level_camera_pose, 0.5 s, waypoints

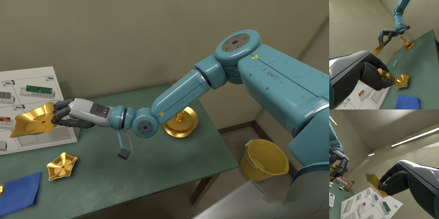R -271 324 245, -91 41 3, -41 -91 1, 0, tips 15 40 123, 20 54 125, 1 51 125. L -427 398 91, 27 87 42, -46 50 -73, 21, tips 15 -24 124, 21 -60 126, 4 -62 125. Base. Head -28 49. Camera 572, 0 75 66, 100 0 0
R432581311409541503459409501000t500500500i500500500m500500500 L393600273527587542454550427021t500500500i500500500m500500500 B500500500 E500500

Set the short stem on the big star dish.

R433581312409540504460408501000t501524489i499480491m503490494 L394599273526587542454550427006t503470490i498519492m501509496 B484404386
